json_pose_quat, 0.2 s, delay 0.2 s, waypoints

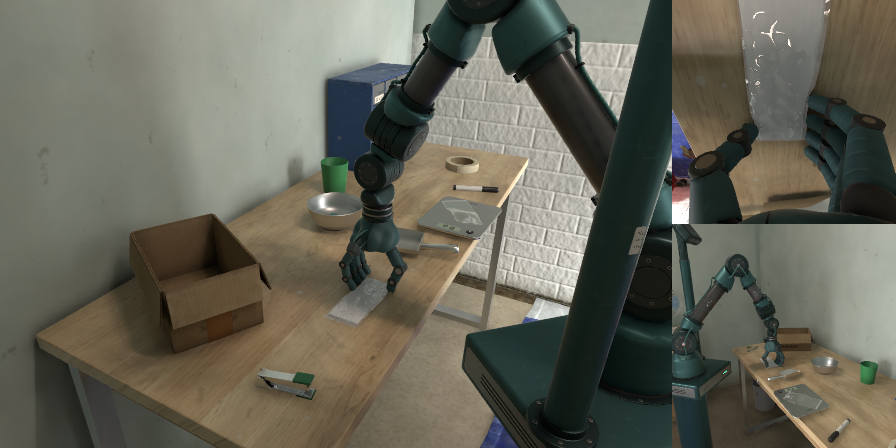R 386 284 19, 0 0 -100, 71 71 0, 53, tips 0 -39 145, 35 33 147, 12 32 147, -12 33 147, -35 33 147. Camera -432 592 580, 86 -24 -44, -26 -96 0
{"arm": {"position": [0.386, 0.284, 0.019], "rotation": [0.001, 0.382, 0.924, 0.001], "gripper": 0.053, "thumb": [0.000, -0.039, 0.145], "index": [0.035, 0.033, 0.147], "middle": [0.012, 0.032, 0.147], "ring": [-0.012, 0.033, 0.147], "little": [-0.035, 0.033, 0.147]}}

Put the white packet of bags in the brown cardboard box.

{"arm": {"position": [0.386, 0.284, 0.018], "rotation": [0.001, 0.386, 0.923, 0.001], "gripper": 0.030, "thumb": [0.000, -0.033, 0.145], "index": [0.035, 0.025, 0.147], "middle": [0.012, 0.024, 0.147], "ring": [-0.012, 0.025, 0.147], "little": [-0.035, 0.025, 0.147]}}
